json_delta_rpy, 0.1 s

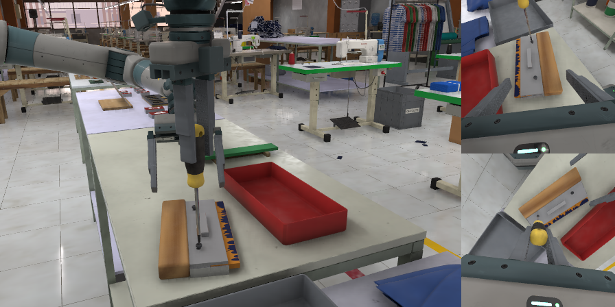R 530 -385 198, 0 0 -100, 81 58 0, 31. L 553 -201 71, -15 -75 -64, -98 20 0, 128. Base. Camera 384 -969 389, 31 90 -31, 94 -33 -2

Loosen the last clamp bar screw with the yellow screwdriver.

{"right": {"position": {"x": -0.4, "y": -0.5, "z": -1.1}, "rotation": {"roll": 0.0, "pitch": 0.0, "yaw": -12.1}, "grip": 0.00}}
